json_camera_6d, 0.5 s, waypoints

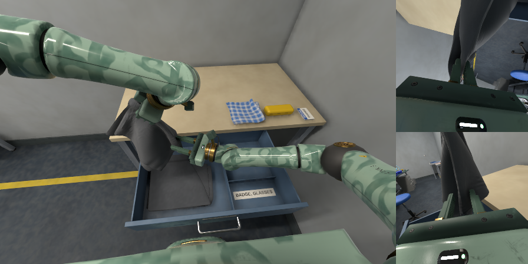R -81 42 574, -95 -22 24, 32 -78 53, 35. L -172 -66 456, -64 15 75, -22 91 -36, 8. Base. Head -6 52. Camera 1388, 0 -62 -79
{"right": {"position": [-0.081, 0.042, 0.574], "rotation": [-0.070, -0.581, -0.811, 0.318, -0.783, 0.534], "gripper": 0.035}, "left": {"position": [-0.172, -0.066, 0.456], "rotation": [0.735, 0.397, 0.550, -0.217, 0.906, -0.364], "gripper": 0.008}, "base": [0.000, 0.000, 0.000], "head": [-0.100, 0.902]}

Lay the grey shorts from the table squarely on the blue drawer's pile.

{"right": {"position": [-0.033, 0.051, 0.558], "rotation": [-0.071, -0.575, -0.815, 0.311, -0.789, 0.530], "gripper": 0.055}, "left": {"position": [-0.172, -0.066, 0.455], "rotation": [0.733, 0.398, 0.551, -0.218, 0.906, -0.363], "gripper": 0.006}, "base": [0.000, 0.000, 0.000], "head": [-0.100, 0.902]}
